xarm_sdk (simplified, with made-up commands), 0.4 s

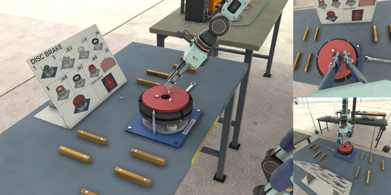R 524 212 162, 55 17 -82, 30 -96 0, 12. Base. Camera 102 1173 758, 40 -74 -53, -89 -46 -3
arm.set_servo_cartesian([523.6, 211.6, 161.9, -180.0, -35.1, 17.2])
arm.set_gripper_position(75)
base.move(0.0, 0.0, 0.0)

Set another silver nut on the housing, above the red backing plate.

arm.set_servo_cartesian([517.8, 213.7, 153.3, -180.0, -35.1, 17.7])
arm.set_gripper_position(52)
base.move(0.1, -0.1, 0.0)
